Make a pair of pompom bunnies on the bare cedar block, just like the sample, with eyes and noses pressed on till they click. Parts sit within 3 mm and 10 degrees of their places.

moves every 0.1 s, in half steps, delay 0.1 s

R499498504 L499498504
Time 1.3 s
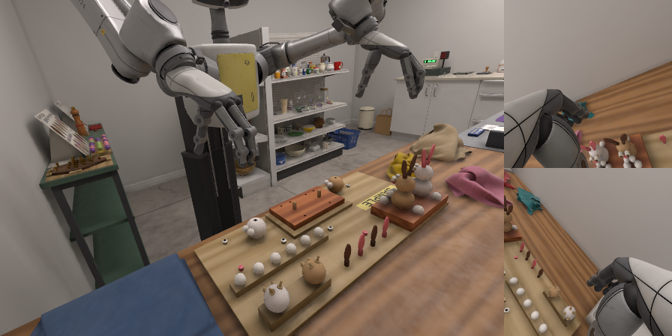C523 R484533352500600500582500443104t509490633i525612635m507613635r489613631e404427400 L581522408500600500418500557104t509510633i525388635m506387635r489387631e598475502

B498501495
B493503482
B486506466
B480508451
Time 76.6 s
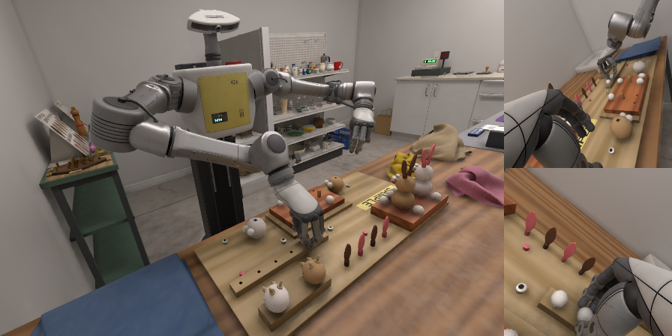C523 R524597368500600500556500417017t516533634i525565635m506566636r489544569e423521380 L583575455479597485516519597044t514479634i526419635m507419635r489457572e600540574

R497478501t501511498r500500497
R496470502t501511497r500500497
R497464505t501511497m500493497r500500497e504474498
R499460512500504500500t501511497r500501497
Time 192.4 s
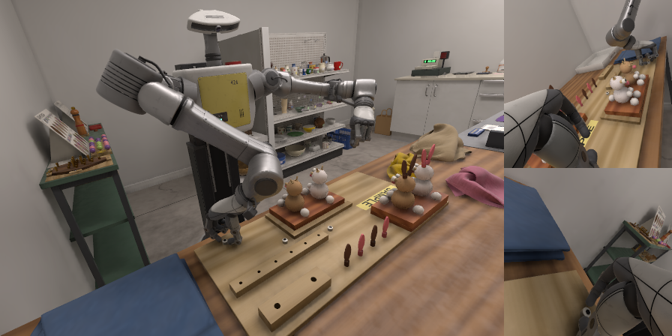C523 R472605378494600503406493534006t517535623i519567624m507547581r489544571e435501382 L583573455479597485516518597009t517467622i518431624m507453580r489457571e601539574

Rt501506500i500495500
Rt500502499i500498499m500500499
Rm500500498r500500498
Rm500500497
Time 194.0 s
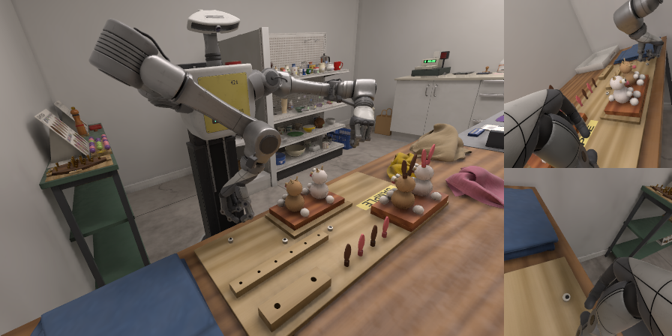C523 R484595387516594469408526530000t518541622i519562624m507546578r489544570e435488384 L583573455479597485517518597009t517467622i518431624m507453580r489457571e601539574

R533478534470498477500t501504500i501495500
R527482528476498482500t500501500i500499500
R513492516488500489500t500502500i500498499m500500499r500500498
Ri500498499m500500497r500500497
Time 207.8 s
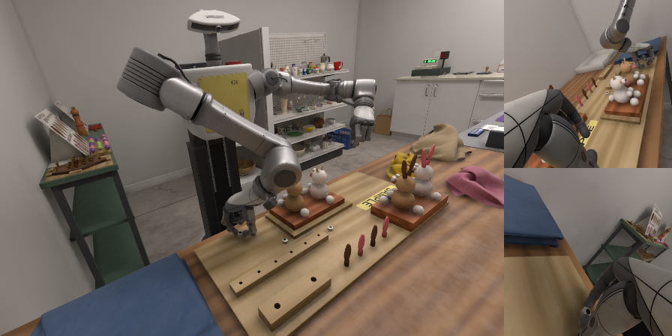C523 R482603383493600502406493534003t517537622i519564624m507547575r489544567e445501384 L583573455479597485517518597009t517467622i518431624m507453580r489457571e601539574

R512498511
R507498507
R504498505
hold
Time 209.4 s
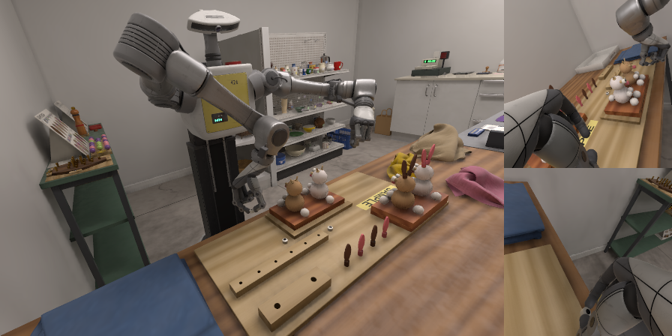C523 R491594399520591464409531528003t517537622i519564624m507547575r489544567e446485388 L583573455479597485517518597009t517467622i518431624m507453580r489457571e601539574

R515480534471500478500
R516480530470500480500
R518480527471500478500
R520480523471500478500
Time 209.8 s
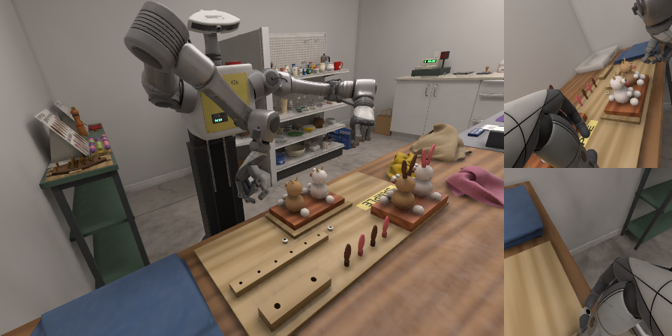C523 R496590404531579447414547520003t517537622i519564624m507547575r489544567e451481391 L583573455479597485517518597009t517467622i518431624m507453580r489457571e601539574

R523480520470500480500
R525480519470498480500
R527482518473498479500
R527482513471498478500
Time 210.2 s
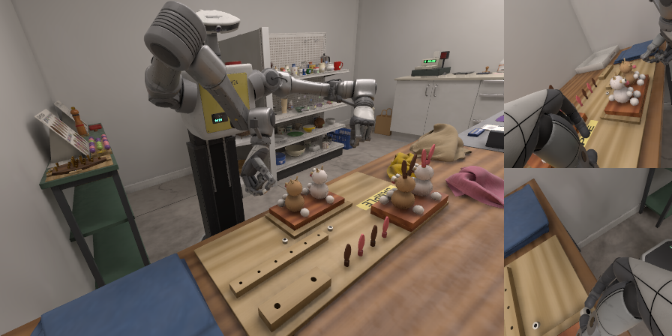C523 R502585408542560432423563508003t517537622i519564624m507547575r489544567e459481395 L583573455479597485517518597009t517467622i518431624m507453580r489457571e601539574

R528482512470500480500
R529482510470500480500
R529482507473500479500
R529486503476498482500
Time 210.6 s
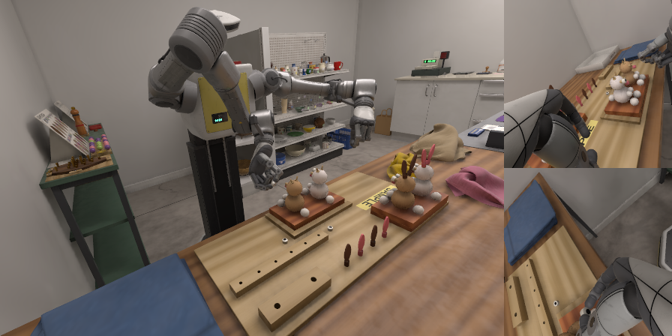C523 R509581409550537422433574493003t517537622i519564624m507547575r489544567e470484401 L583573455479597485517518597009t517467622i518431624m507453580r489457571e601539574

R525492495482498488500
R517496490490500493500
R511498488
R504500491498500499500
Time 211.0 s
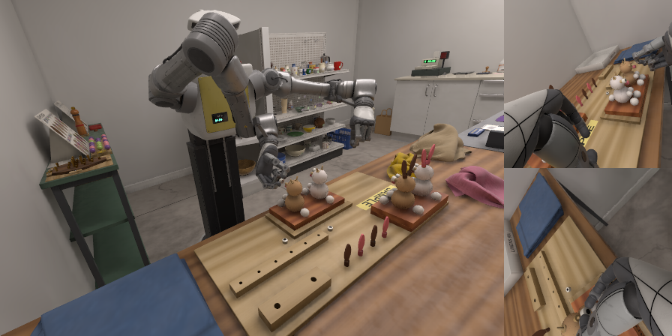C523 R515579407552525418439578484003t517537622i519564624m507547575r489544567e476486404 L583573455479597485517518597009t517467622i518431624m507453580r489457571e601539574

R501500496
hold
hold
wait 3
R498498499502500501500
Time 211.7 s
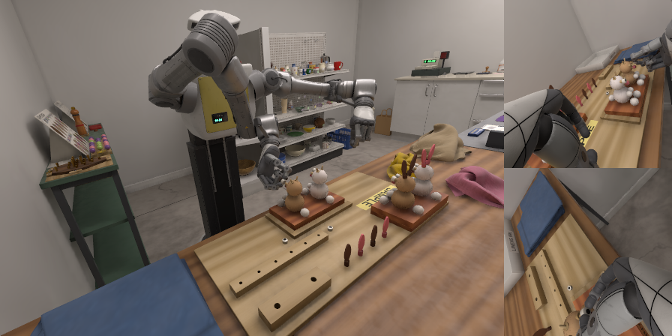C523 R515579407552524418439578484003t517537622i519564624m507547575r489544567e476486404 L583573455479597485516518597009t517467622i518431624m507453580r489457571e601539574

hold
R498498499502500501500
R498498499502502501500
R499498497503502502500
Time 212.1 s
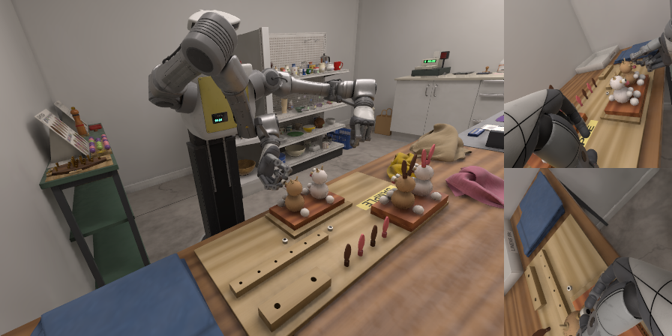C523 R515579406552526418438577485003t517537622i519564624m507547575r489544567e475486404 L583573455479597485516518597009t517467622i518431624m507453580r489457571e601539574

R501498496
R502500494
R501500496
R499500497
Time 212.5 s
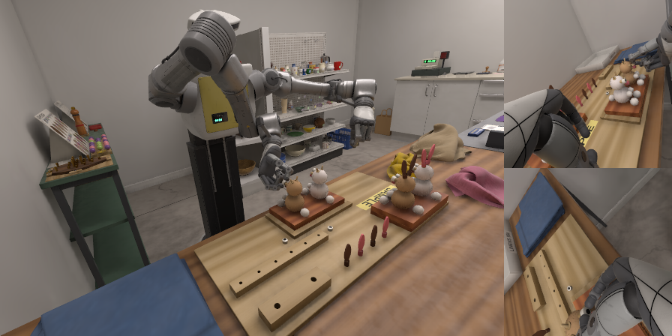C523 R516579405551527418437577486003t517537622i519564624m507547575r489544567e474485404 L583573455479597485516518597009t517467622i518431624m507453580r489457571e601539574

hold
hold
hold
Rt499501500i500499500
Rt500501500i500499500
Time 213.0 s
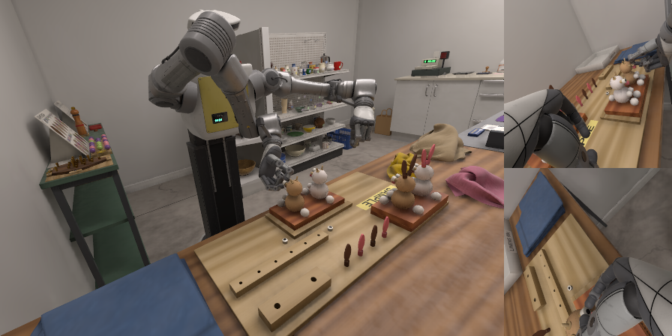C523 R516579405551527418437577486003t517537622i519564624m507547575r489544567e474486404 L583573455479597485516518597009t517467622i518431624m507453580r489457571e601539574

Rt500499500i500501500
hold
Rt500498500i500501500
Ri500502500
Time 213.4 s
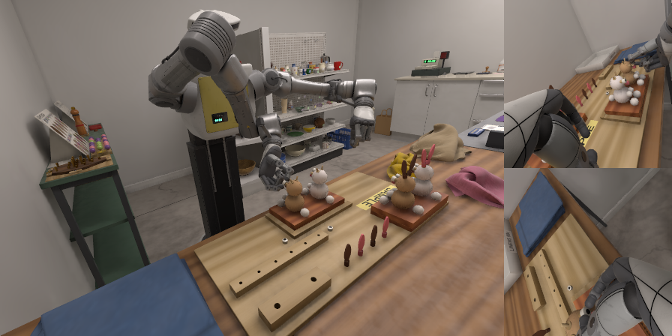C523 R516579405551527418437577486004t517536622i518565625m507547575r489544567e474486404 L583573455479597485516518597009t517467622i518431624m507453580r489457571e601539574

Rt499496500i499504500
Rt500498500m500500502r500499502
Ri500502499r500499503
Rm500500502
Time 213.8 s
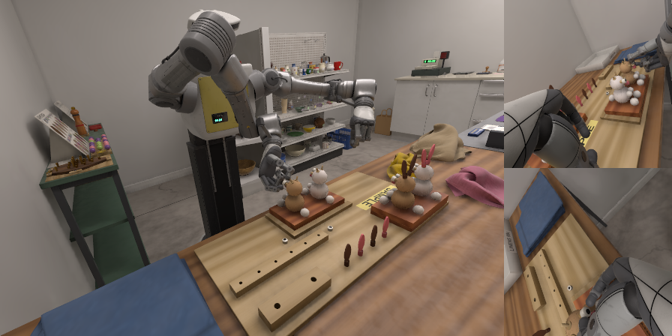C523 R516579405551527418437577486009t517533622i518569625m507547576r489544569e474486404 L583573455479597485516518597009t517467622i518431624m507453580r489457571e601539574

R496498502m500500502r500500502
R493496507m500500503
R488494514
R481494521
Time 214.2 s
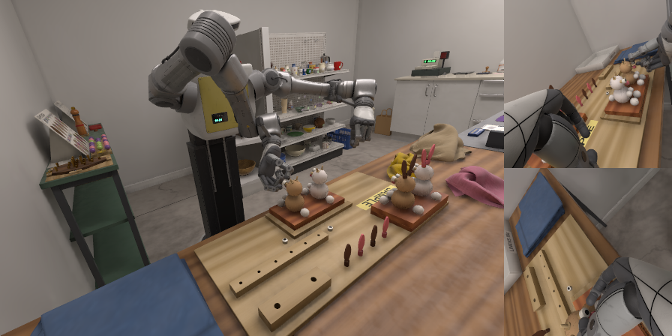C523 R515579406551527418437577486009t517533622i518569624m507547579r489543571e474485404 L583573455479597485516518597009t517467622i518431624m507453580r489457571e601539574

R479494524501500498500t500498500i500502500
R480494523505502496500
R484494516513506492500
R489496509521508487500
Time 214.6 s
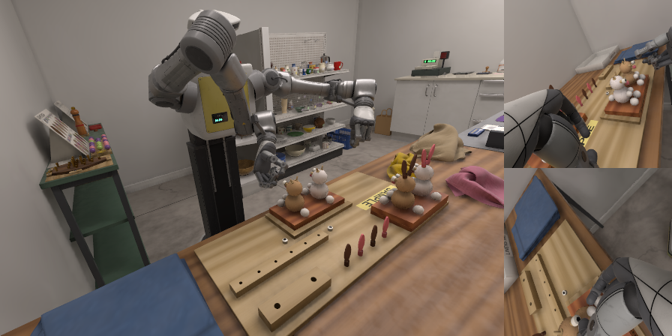C523 R512578411551529419439578489012t516531622i518571624m507547580r489543571e475485404 L583573455479597485516518597009t517467622i518431624m507453580r489457571e601539574

R493496503526508483500
R495496497527510482500
R494494494529512481500
R496492495529512481500
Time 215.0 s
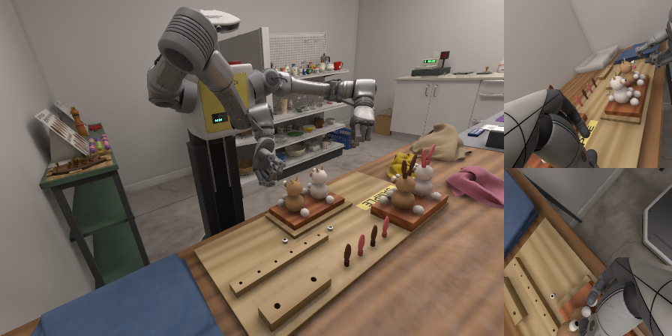C523 R511578411549538421449585509012t516531622i518571624m507547580r489543571e465484397 L583573455479597485516518597009t517467622i518431624m507453580r489457571e601539574

R494492494529512481500
R494492494529514481500
R493490493528514483500
R491490492528516483500
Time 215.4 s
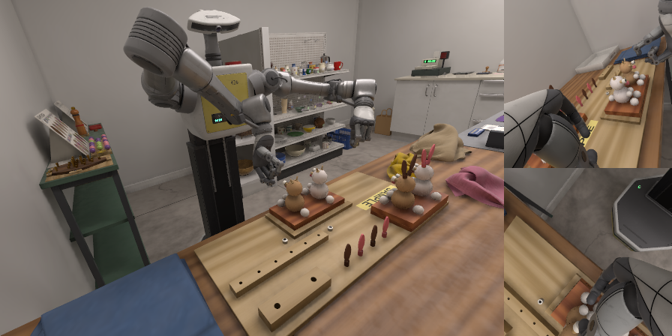C523 R510577410547548426463587533012t516531622i518571624m507547580r489543571e450484390 L583573455479597485516518597009t517467622i518431624m507453580r489457571e601539574

R492490490528516483500
R493490488528516483500
R493492488528518483500
R493492488527520485500
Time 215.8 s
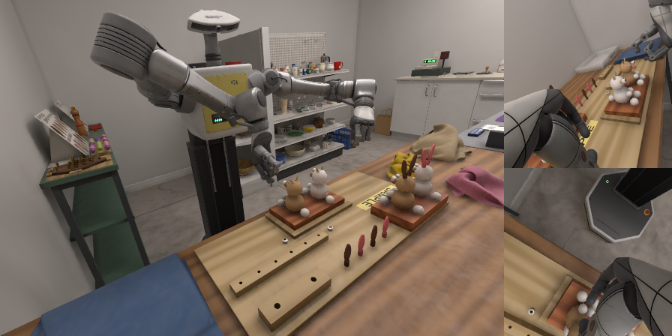C523 R509575408544557431479581554012t516531622i518571624m507547580r489543571e435485385 L583573455479597485516518597009t517467622i518431624m507453580r489457571e601539574

R492492487527520485500
R493492486527520485500
R494492484526520486500
R494494484526520486500e453504498
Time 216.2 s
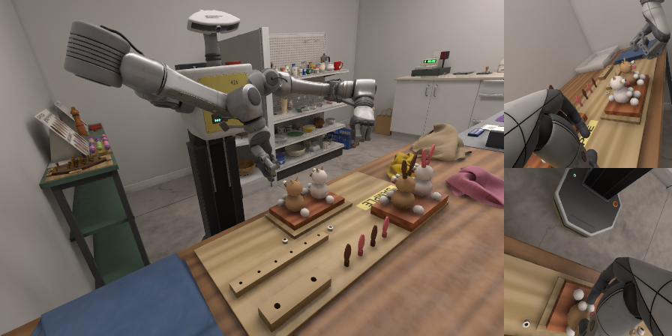C523 R508574405541566437497570572012t516531622i518571624m507547580r489543571e422487383 L583573455479597485516518597009t517467622i518431624m507453580r489457571e601539574

R495494482526522486500
R496496481525524488500
R495498479527524489500
R496498478527524489500
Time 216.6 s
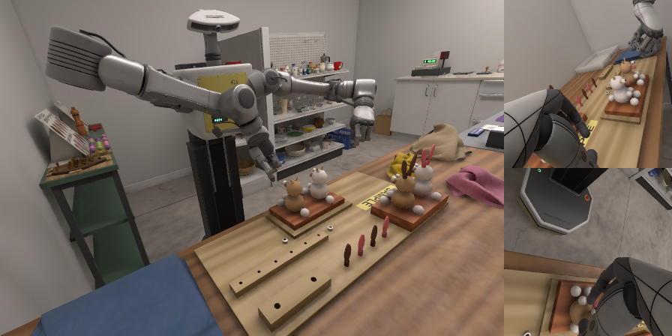C523 R507574401536575445519552583012t516531622i518571624m507547580r489543571e410489382 L583573455479597485516518597009t517467622i518431624m507453580r489457571e601539574

R498496477524524490500
R498496477524524490500
R500498476524526490500
R500498476523528491500
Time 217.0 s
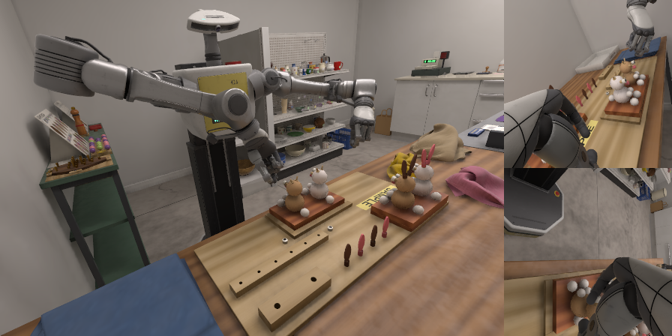C523 R507574397533581452535536586012t516531622i518571624m507547580r489543571e405491382 L583573455479597485516518597009t517467622i518431624m507453580r489457571e601539574

R501500474523528491500
R502500472522528493500
R502502472523528494500
R503504473523528494500
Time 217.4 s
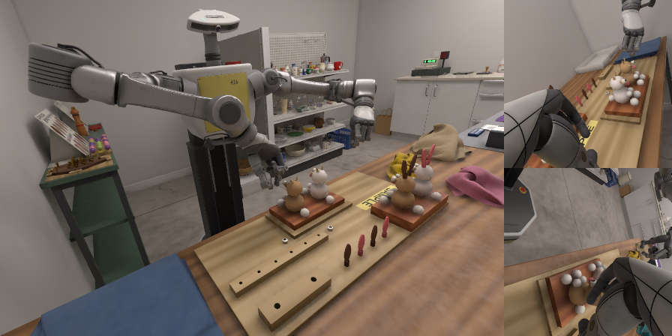C523 R508574391528587460555519581012t516531622i518571624m507547580r489543571e400494383 L583573455479597485516518597009t517467622i518431624m507453580r489457571e601539574

R503506473521528495500
R503508471519530496500
R503510471519530496500e501510498
R503512473519530496500
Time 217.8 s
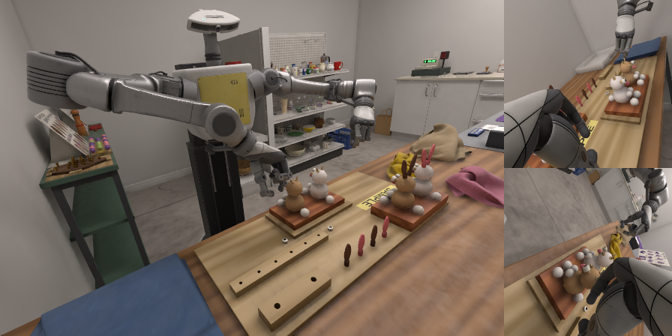C523 R509576385523592469572505569012t516531622i518571624m507547580r489543571e398497382 L583573455479597485516518597009t517467622i518431624m507453580r489457571e601539574

R504514476519530496500
R504518476520532499500
R504522476519532501500
R504526479517532499500
